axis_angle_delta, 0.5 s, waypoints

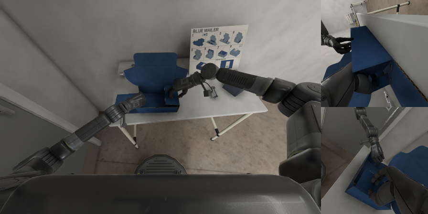R 474 -88 93, 8 16 -98, 1 99 16, 21, tips 19 33 121, 23 69 125, 6 69 125, -10 41 62, -21 40 57. L 510 130 50, 91 10 -41, -9 100 2, 0, tips 16 -40 124, 17 -52 125, 7 -45 62, -10 -43 56, -22 -41 51. Base. Head 0 55. Camera 83 0 587, 54 0 -84, 0 -100 0

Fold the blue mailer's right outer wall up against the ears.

right position: 0.0 -0.2 -0.7; rotation: 0.04 -0.92 -0.38 0.3; gripper: 2.1; thumb: -0.3 -0.3 0.2; index: 0.0 -0.2 0.0; middle: 0.0 -0.2 0.0; ring: 0.0 0.0 0.0; little: 0.0 0.0 -0.1
left position: 0.0 0.5 -0.2; rotation: 0.00 0.97 0.24 4.3; gripper: 0.0; thumb: 0.5 -2.1 -0.9; index: 0.4 2.0 -0.9; middle: 0.0 0.0 0.0; ring: 0.0 0.0 0.0; little: 0.1 0.1 0.1
base: 0.0 0.0 0.0
